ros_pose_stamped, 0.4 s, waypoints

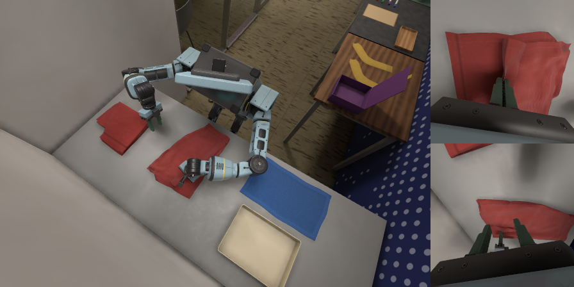R 499 -157 1000, 24 27 -93, -97 -2 -26, 48. L 594 91 825, 10 -28 -95, -19 -95 26, 3. Base. Camera 778 369 1907, -37 -21 -90, -56 83 4
right_pose: {position: {x: 0.4990, y: -0.1569, z: 1.0003}, orientation: {x: -0.713, y: 0.676, z: 0.004, w: 0.184}}
right_gripper: {position: 0.0484}
left_pose: {position: {x: 0.5939, y: 0.0908, z: 0.8246}, orientation: {x: 0.984, y: -0.090, z: 0.061, w: 0.139}}
left_gripper: {position: 0.0028}
base: {forward: 0.0000, left: 0.0000, turn_left: 0.000}

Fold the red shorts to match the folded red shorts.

right_pose: {position: {x: 0.4988, y: -0.1567, z: 1.0004}, orientation: {x: -0.713, y: 0.676, z: 0.004, w: 0.184}}
left_pose: {position: {x: 0.5946, y: 0.1137, z: 0.8320}, orientation: {x: 0.981, y: -0.078, z: 0.061, w: 0.164}}
left_gripper: {position: 0.0053}
